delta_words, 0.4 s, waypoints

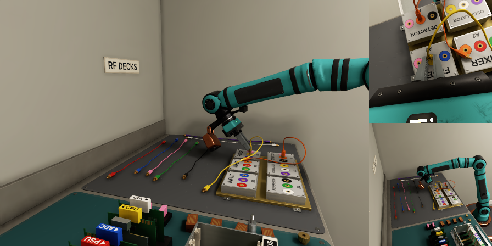R 252 278 911, 57 78 -27, -41 -1 -91, 12. Base. Camera 342, 0 19 98, 100 1 0

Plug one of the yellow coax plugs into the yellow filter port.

R right 2 down 19 near 1 tipaway 0 close 12 B500500500
